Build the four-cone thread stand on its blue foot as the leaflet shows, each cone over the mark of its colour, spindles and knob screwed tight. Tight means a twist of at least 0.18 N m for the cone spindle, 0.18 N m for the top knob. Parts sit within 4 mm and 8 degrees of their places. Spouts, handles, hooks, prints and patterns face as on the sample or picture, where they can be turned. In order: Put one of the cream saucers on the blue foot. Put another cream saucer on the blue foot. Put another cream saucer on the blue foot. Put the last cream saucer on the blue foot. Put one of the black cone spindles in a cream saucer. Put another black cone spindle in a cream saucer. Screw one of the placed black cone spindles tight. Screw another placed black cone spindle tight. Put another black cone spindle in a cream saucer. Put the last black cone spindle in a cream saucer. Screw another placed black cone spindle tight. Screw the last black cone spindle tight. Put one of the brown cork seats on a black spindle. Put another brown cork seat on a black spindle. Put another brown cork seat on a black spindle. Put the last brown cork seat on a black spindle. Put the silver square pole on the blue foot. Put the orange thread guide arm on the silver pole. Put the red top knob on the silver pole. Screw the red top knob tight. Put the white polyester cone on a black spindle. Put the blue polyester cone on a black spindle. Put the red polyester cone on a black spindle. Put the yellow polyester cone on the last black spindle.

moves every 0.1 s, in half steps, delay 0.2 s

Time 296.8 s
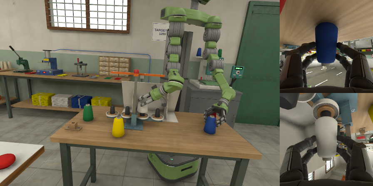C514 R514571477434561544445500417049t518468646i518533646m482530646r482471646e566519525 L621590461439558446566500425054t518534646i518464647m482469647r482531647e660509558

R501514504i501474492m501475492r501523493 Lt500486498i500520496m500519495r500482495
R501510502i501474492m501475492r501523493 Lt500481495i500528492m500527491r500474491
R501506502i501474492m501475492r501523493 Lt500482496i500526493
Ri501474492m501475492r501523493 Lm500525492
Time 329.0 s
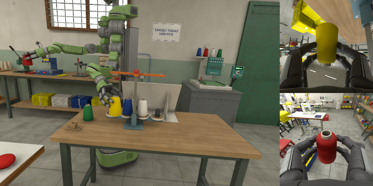C514 R269514565407534484483500598043t519471646i518531646m482535646r482467646e379489633 L474557440561559448565501576048t519533646i518469646m482472646r482529646e449523549

L571412462500496500500
L586416468498496500500
L590422478
L584436486500498500500
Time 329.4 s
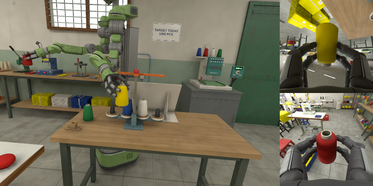C514 R269514564407534484482500598043t519471646i518531646m482535646r482467646e379489633 L485542433563559449563500578048t519533646i518469646m482472646r482529646e450519542

L570452491500498500500e523476473
L549470494e517482484
Ri501475492m501475494r501526492e499498498 L530482497e510488492
L514492502
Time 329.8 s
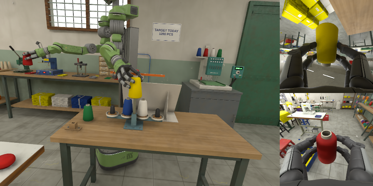C514 R269514565407534484483500598043t519471646i518531646m482535646r482467646e379489633 L502529429564559450562500579048t519533646i518469646m482472646r482529646e457514535

hold
hold
hold
B500501501
B498505507
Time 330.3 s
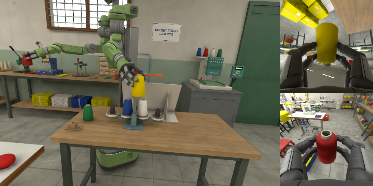C514 R269514565407534484483500598043t519471646i518531646m482535646r482467646e379489633 L504529429564559450562500579048t519533646i518469646m482472646r482529646e457513535

B494513519
B490523533
B485532547
B481540558
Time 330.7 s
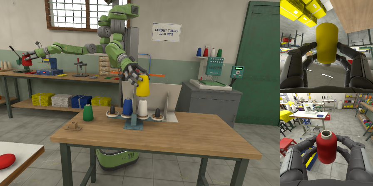C514 R273515557408534480479500598043t519471646i518531646m482535646r482467646e381489630 L512528430566558452559500581048t519533646i518469646m482472646r482529646e461513533

B478546567
B476550574
B474552578
B473552579
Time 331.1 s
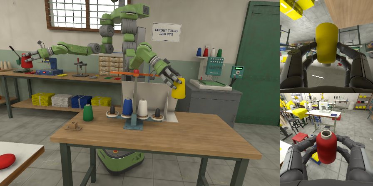C514 R310514510414534462460500592043t519471646i518531646m482535646r482467646e401489603 L570529433574559466542500591048t519533646i518469646m482472646r482529646e500513525

B474551577
B476549573
B478545567
B481538557
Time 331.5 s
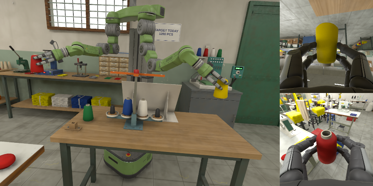C514 R360514470424534445441500581043t519471646i518531646m482535646r482467646e428489580 L630529452579559483521500598048t519533646i518469646m482472646r482529646e542513527

B485531547
B490522533
B495513519
hold
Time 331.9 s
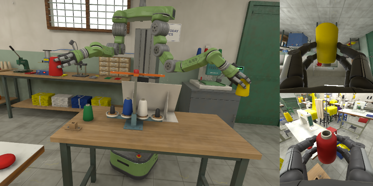C514 R396514451432534435430500572043t519471646i518531646m482535646r482467646e447489569 L666530471580559494507500600048t519533646i518469646m482472646r482529646e567513532

hold
hold
hold
Lm500524492
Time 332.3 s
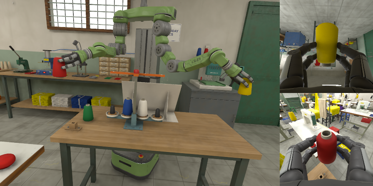C514 R396514450433534434430500571043t519471646i518531646m482535646r482467646e449489568 L666528472581558495506500600048t519533646i518469646m482472646r482529646e569513533

hold
hold
hold
hold
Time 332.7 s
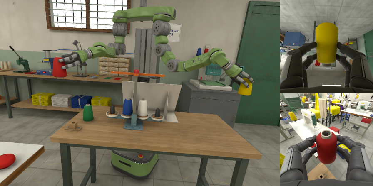C514 R398514450433534434429500571043t519471646i518531646m482535646r482467646e449489568 L668529472581559495506500600048t519533646i518469646m482472646r482529646e569513532

R498496510500502502500 L487496503504502501500
R505492520497504503500 L481500503507506504500
R513486536494506507500 L468506504515512508500
R518482550493510511500 L455508505521520514500
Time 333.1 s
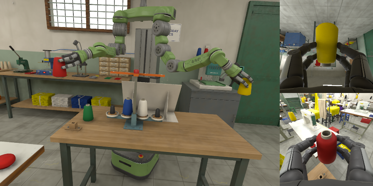C514 R398513450432533434430499571043t519471646i518531646m482535646r482467646e449489568 L666529472580559496507498600048t519533646i518469646m482472646r482529646e569513532

R519480565489518518500 L440510508532530519500
R518482575483524525500 L428510506541538525500
R515488588477528535500 L422514505548548529500
R514494600468526545500 L425512502551558534500
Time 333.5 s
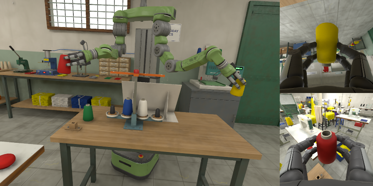C514 R401509463422520440439498579043t519471646i518531646m482535646r482467646e453494578 L654532473571570495528479594048t519533646i518469646m482472646r482529646e565513534

R513500611460516554500 L431512503553564536500
R516502614456506561500 L435512502550568538500
R525510605455490565500 L431514503546570539500
R533520589457476565500 L425514504542572539500
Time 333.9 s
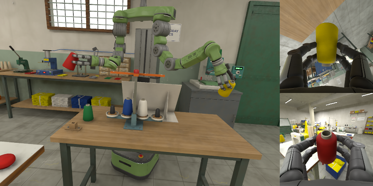C514 R404508484416477450449500586043t519471646i518531646m482535646r482467646e455507592 L639535473550587497570462561048t519533646i518468646m482472646r482529646e565509533

R541534566463460563500 L418516504537574540500
R550544546473448559500 L413516503533576541500
R559556529486438554500 L404520503528578542500
R564562514498430549500 L400522503524578545500
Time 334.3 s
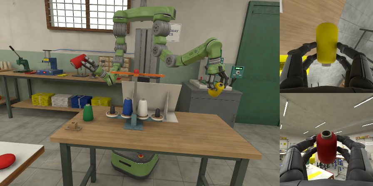C514 R413512499449434445429495571043t519471646i518531646m482535646r482467646e453518601 L622539473523597503597476507048t519533646i518468646m482472646r482529646e565503531

R564562502508426541500 L400522505519578546500
R562564493520426536500e487512486 L398522505514578549500e491452494
R558562484531428531500e486510490 L396524504510578550500e491446494
R555562479541430527500e487506495 L394524504503576552500e492452490
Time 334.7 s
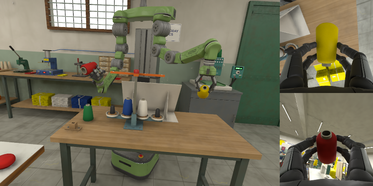C514 R428524499503429430409469528043t519471646i518531646m482535646r482467646e450522600 L601544473496599511587509452048t519533646i518469646m482472646r482529646e563495531

R552560476548434523500 L392524503499576553500
R550558474557440519500 L390526503494574554500
R551556470564446516500 L392526503490570557500
R552556468568450515500 L391526505487568561500
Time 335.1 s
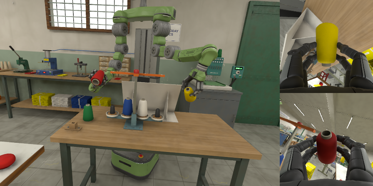C514 R439536495543452423413455480043t519471646i518530646m482535646r482467646e447523598 L581549474472594521549532419048t519533646i518469646m482472646r482529646e562489529

R548554465571458514500i501475492m501475494r501526492 L393526506480564561500e493514478
R546552464571464514500i501475492m501475494r501526492 L396526504478558561500e491526477
R541546467566474515500i501475492m501475494r501526492 L404524504477550558500e491530479
R536538472561482513500i501475492m501475494r501526492 L417520504476542552500e490530481
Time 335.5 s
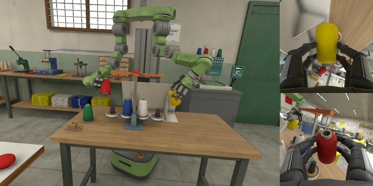C514 R452550487573500431434472430043t519471646i518531646m482535646r482467646e442518590 L555555474444577532485529405048t519533646i518469646m482472646r482529646e560490524

R530530479549488510500i501475492m501475494r501526492 L433516504479532542500e491528485
R525522484539492510500i501475492m501475494r501526492 L447512505483524533500e493520486
R515514489525494506500i501475492m501475494r501526492 L466506504488514522500e497510489
R508506494516496504500i501475492m501475494r501526492 L476502504492508515500
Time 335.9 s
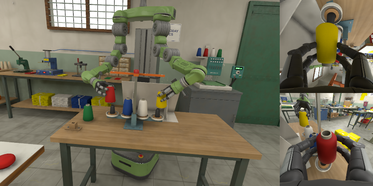C514 R459558482578526443443493418043t519471646i518531646m482535646r482467646e441514584 L542558475432563538458509410048t519533646i518469646m482472646r482529646e559494521

R504504501i501475492m501475494r501526492 L489500503496504507500
Ri501475492m501475494r501526492
R501498504500500500500i501475492m501475494r501526492
Ri501475492m501475494r501526492e491458479
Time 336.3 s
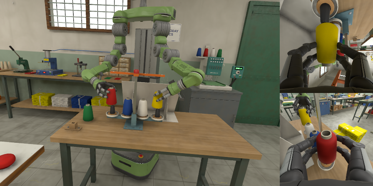C514 R461560480578534448445500417043t519471646i518531646m482535646r482467646e441513580 L537559475429559539452500412048t519533646i518469646m482472646r482529646e558495519

Ri501475492m501475494r501526492e491458479
Ri501475492m501475494r501526492e491460479
Ri501475492m501475494r501526492e491460479
Ri501475492m501475494r501526492e491460479
Ri501475492m501475494r501526492
Ri501475492m501475494r501526492
Ri501475492m501475494r501526492
R503500503501500502500i501475492m501475494r501526492 L503500505499500498500
R508504502503498503500i501475492m501475494r501526492 L506502508497500497500
R510512501503498503500i501475492m501475494r501526492 L508510510497500497500
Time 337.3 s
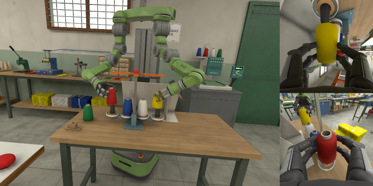C514 R461560481578535448445500417043t519471646i518531646m482535646r482467646e441513580 L538559475429559539452500412048t519533646i518469646m482472646r482529646e558496519

R506520501503500503500i501475492m501475494r501526492 L506518508497500497500
R503528503i501475492m501475494r501526492 L502526507499500498500
R500530502i501475492m501475494r501526492 L499528504
R500530502i501475492m501475494r501526492 L500532502
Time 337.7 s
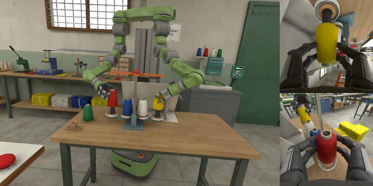C514 R462563480578537449445501416043t519471646i518531646m482535646r482467646e441513579 L539562476430561538452500412048t519533646i518469646m482472646r482529646e558497521

R499530504i501475492m501475494r501526492 L500530502
R499530504i501475492m501475494r501526492 L500530502i501526492m501524493r501475492
R499528504i501475492m501475494r501526492 L499528504
R499522504i501475492m501475494r501526492 L499524504
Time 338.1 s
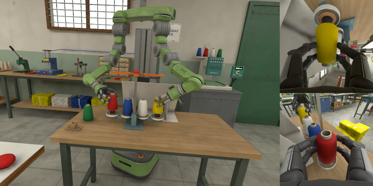C514 R463571480578537449445501416043t519471646i518531646m482535646r482467646e440513577 L539570476430561538452500412048t519533646i518469646m482472646r482529646e559501519

R499516504i501475492m501475494r501526492 L500516502
R499512504i501475492m501475494r501526492 L500510502
R500508502i501475492m501475494r501526492 L500506502
R500504502i501475492m501475494r501526492 L499502504
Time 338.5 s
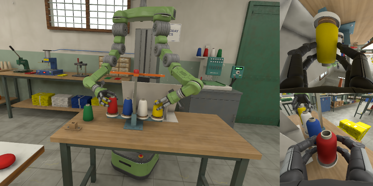C514 R462575480578537449445501417043t519471646i518531646m482535646r482467646e440514575 L539574476430561538452500412048t519533646i518469646m482472646r482529646e559503518

Ri501475492m501475494r501526492 L499500504
Ri501475492m501475494r501526492
Ri501475492m501475494r501526492
Rt500512497i501481495m501481496r501520495 L500498502t500487497i501520494m501518495r501481495
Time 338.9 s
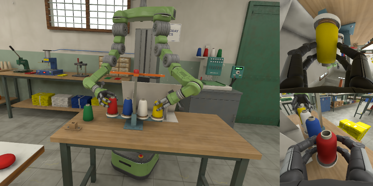C514 R462575480578537449445501417043t519471646i518531646m482535646r482467646e439514574 L539575476431561538452500412048t519533646i518468646m482472646r482529646e559504518

Rt500504499i500493499m500493499r500507499 Lt500496499i500507499m500506499r500493499
Rt500499500i500501500m500501500r500499500 Lt500501500i500499500m500499500r500501500
Rt500499500i500501500m500501500r500499500 Lt500501500i500499500m500499500r500501500
Rt500499500i500502500m500502500r500499500 Lt500502500i500498500m500499500r500501500
Rt500498500i500502500m500502500r500498500 Lt500502500i500498500m500498500r500502500
Rt500493500i500506500m500505500r500495500 Lt500505500i500495500m500493500r500507500
Rt500488500i500510500m500509500r500490500 Lt500509500i500491500m500486500r500513500
Rt500490500m500507500r500493500 Lt500506500m500489500r500510500
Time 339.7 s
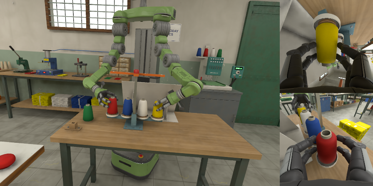C514 R462576480578537449445501417050t519468646i518534646m482538646r482464646e439514574 L539575476431561538452500412055t519536646i518465646m482469647r482533647e559504518

Rm500503500r500497500 Li500495500
Rt500499500m500499500 Lr500501500
hold
hold
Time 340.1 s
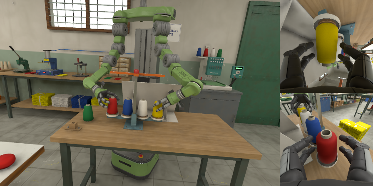C514 R463576480578537449445501417069t519457646i518543646m482544646r482457646e439514574 L539575476431561538452500412069t519543646i518457646m482457647r482543647e559504518

hold
R497498503 L501496502
R492496506 L504492499
R487492511 L511488497
R474486520 L523478491
R464482528 L533468486
R455476532 L540462481e523476475
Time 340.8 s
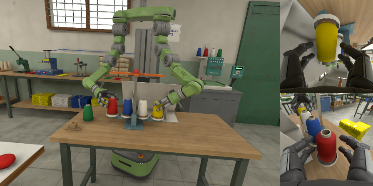C514 R461575482578537449445501417069t519457646i518543646m482544646r482457646e439514576 L541574475431561538452500412069t519543646i518457646m482457647r482543647e560502517

R452476535 L537464483e523478475
R450476535 L528472487
R450476535 L517480490
R452476533 L507490498
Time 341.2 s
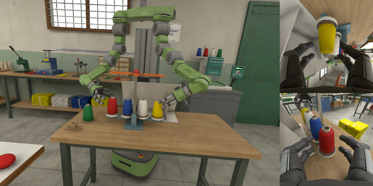C514 R453571487577537449445501417069t519457646i518543646m482544646r482457646e438514580 L548568471430561537452500412069t519543646i518457646m482457647r482543647e564498513

R457478530
R468484521
R481490516 L499498504
R492494508
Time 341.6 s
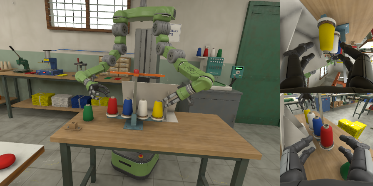C514 R443566493577537449445501417069t519457646i518543646m482544646r482457646e435513584 L550565470431561538452500412069t519543646i518457646m482457647r482543647e565496511

hold
hold
hold
hold
